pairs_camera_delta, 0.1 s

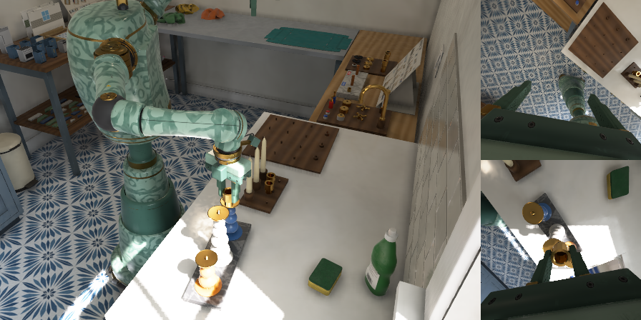R -31 90 1031, 0 81 59, 80 36 -49, 33. L 53 -633 1651, 1 81 58, 2 58 -81, 110. Base. Camera 945, 1 -81 -59

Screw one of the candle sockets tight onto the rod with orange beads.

R: position x=-20 y=+30 z=-30 rotation rx=-0.4 ry=-15.1 rz=-10.5 grip=-8 | L: position x=+0 y=+0 z=+0 | base forward=+0 left=+0 turn_left=+0.0
